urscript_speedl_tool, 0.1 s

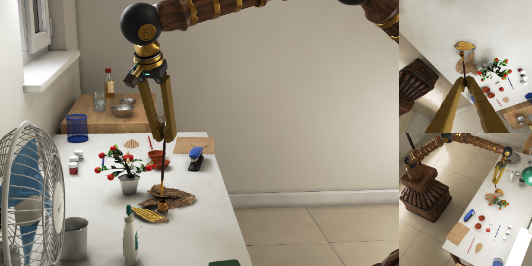R -91 380 1319, 13 91 39, -95 -1 33, 4. Camera 598, 0 28 96, 100 0 0

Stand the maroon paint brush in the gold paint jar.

speedl(in_tool([0.005, -0.004, 0.000, 0.00, 0.00, 0.00]), a=5)
rq_move(255)
